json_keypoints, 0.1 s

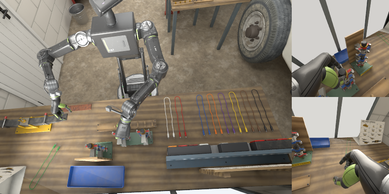R 515 -382 208, 26 36 -90, 82 -58 1, 27, tips 15 17 124, 15 76 125, 6 44 74, -10 40 66, -21 39 60. L 675 -12 250, -6 -38 -92, -98 18 -1, 10, tips 17 -28 124, 15 -62 125, 7 -45 62, -10 -43 56, -22 -42 51. Base. Camera 871 242 1167, -41 -7 -91, 6 99 -11
{"right": {"points": [483.6, -424.8, 315.6, 495.5, -368.2, 207.8, 534.2, -395.7, 208.1], "thumb": [15.0, 17.5, 124.3], "index": [14.8, 76.1, 125.2], "middle": [6.1, 43.6, 74.4], "ring": [-9.8, 40.5, 66.4], "little": [-21.2, 39.0, 59.6]}, "left": {"points": [682.4, 33.5, 360.9, 660.3, -9.1, 249.9, 690.2, -14.5, 250.2], "thumb": [16.9, -28.4, 123.9], "index": [15.4, -62.2, 124.7], "middle": [6.5, -45.3, 62.4], "ring": [-9.9, -43.3, 55.9], "little": [-21.9, -42.2, 51.2]}, "base": [0.0, 0.0, 0.000]}

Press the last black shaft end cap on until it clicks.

{"right": {"points": [484.7, -425.0, 315.1, 496.5, -368.5, 207.3, 535.3, -396.0, 207.5], "thumb": [15.2, 17.1, 124.3], "index": [14.6, 76.2, 125.2], "middle": [6.1, 43.6, 75.0], "ring": [-9.8, 40.6, 66.5], "little": [-20.5, 39.0, 59.6]}, "left": {"points": [684.2, 32.4, 365.3, 666.7, -10.5, 254.2, 686.4, -14.1, 254.3], "thumb": [19.4, -61.5, 109.9], "index": [22.1, -30.0, 109.1], "middle": [6.4, -44.6, 63.3], "ring": [-9.9, -43.4, 55.5], "little": [-21.5, -42.2, 51.4]}}
